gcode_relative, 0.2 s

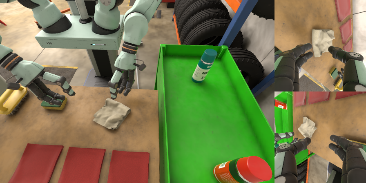R 586 99 908, 10 58 -81, 7 -81 -58, 60, tips 0 -42 177, 15 41 178, -15 40 178. L 536 318 882, 52 -24 -82, 74 -34 57, 51, tips 0 37 176, 15 -36 178, -15 -36 178. Camera 872 433 1345, -60 -6 -80, -8 100 -2

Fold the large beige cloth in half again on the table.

T1 G91 G1 X0.0 Y0.0 Z0.0 A0.0 B0.0 C0.0 S59.9
T2 G91 G1 X-5.7 Y8.9 Z10.9 A0.5 B1.8 C0.1 S50.4
